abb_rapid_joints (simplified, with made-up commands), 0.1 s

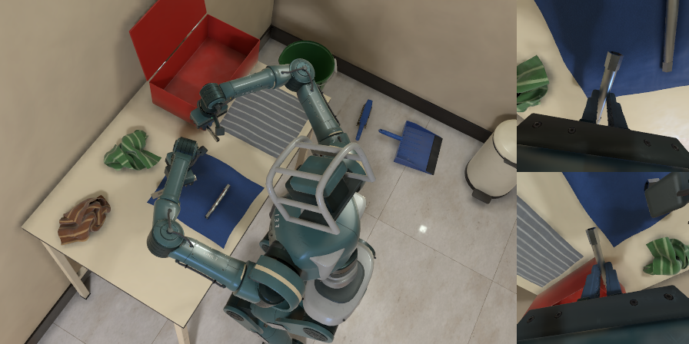R joints 108 36 -89 94 -85 99 -98, 498 -163 170, 16 -8 -98, 40 92 -1, 11. L joints 106 12 -103 86 -83 89 -50, 490 38 80, 12 17 -98, -85 52 -1, 16. Torso joints 263. Base. Camera -59 686 1758, 18 -44 -88, -86 -50 7
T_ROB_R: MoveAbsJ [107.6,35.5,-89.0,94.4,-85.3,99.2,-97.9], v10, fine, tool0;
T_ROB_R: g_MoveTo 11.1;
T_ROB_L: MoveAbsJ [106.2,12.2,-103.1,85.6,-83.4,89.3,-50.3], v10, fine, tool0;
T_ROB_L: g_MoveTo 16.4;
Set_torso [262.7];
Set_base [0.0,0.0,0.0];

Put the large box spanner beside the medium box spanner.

T_ROB_R: g_MoveTo 0.0;
T_ROB_L: MoveAbsJ [106.4,10.6,-102.7,88.9,-81.5,90.1,-37.2], v200, fine, tool0;
T_ROB_L: g_MoveTo 0.0;
Set_base [-0.2,0.0,0.0];
